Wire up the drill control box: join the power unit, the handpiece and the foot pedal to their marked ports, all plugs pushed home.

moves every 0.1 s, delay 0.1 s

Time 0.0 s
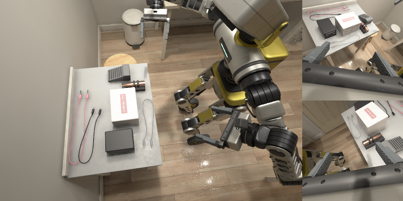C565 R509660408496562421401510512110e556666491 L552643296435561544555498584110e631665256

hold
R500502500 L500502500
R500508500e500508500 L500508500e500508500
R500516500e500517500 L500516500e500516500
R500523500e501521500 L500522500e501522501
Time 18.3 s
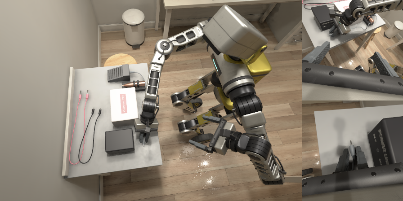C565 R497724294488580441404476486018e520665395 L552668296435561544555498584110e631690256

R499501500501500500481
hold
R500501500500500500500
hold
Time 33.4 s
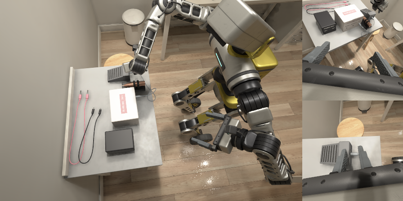C565 R478698399483575563597500526027e517625422 L552658296435561544555498584110e631680256

R497501517502519500500
R497500517502519500500
R497500517502519500500
R497501517502519500500
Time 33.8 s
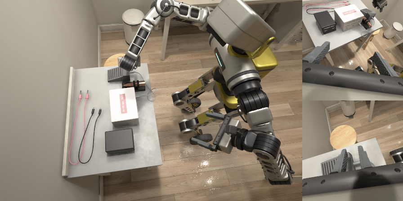C565 R477698407502574567600500496027e515630423 L552658296435561544555498584110e631680256

R497501516501518500500
R497501516501518500500
R497501515501517500500
R497501513501516499500
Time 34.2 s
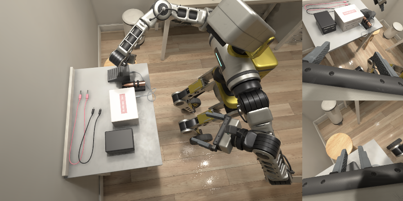C565 R475699414522572565595500469027e514635424 L552658296435561544555498584110e631680256

R498500511501514499500
R498500509501511500500
R498500509501510500500
R499501508501510499500
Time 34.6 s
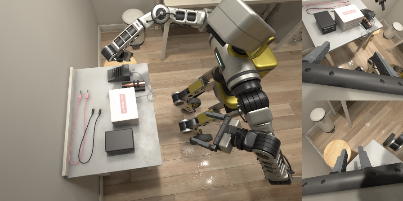C565 R474699419535572561587500450027e513640423 L552658296435561544555498584110e631680256

R499500505501506500500
hold
hold
hold
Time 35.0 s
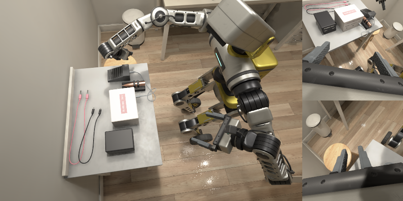C565 R474699420539571559583500444027e513641423 L552658296435561544555498584110e631680256

B500500501
B504500508
B511500521
R499501499 B519501535
B526501548
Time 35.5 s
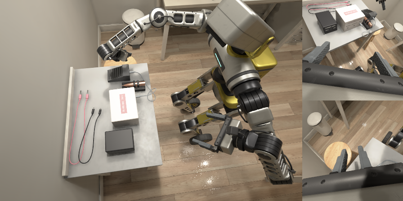C565 R469699414537571560585500448027e506641416 L553658294433561541551498586110e634680257

R499500498 L500500499 B532501559
B535502567
B537503571
L501500499 B537503571
